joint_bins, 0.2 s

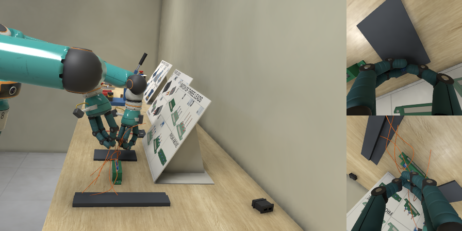R joints 96 36 -77 113 62 -96 -38, 452 -23 116, 38 -11 -92, -64 69 -34, 0, tips 0 -2 146, 12 2 147, -12 3 147. L joints 81 48 -67 84 82 -86 -72, 519 165 32, -8 -2 -100, 56 83 -6, 2, tips 0 12 130, 12 -3 129, -12 -12 131. Torso joints 451. Base. Camera 421 -1020 435, 21 95 -22, 98 -19 9

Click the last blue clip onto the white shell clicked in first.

127 130 127 129 127 129 127 1 128 128 128 128 128 128 128 128 128 128 128 128 128 128 128 128 0 128 128 128 128 128 128 128 128 128 128 128 128 128
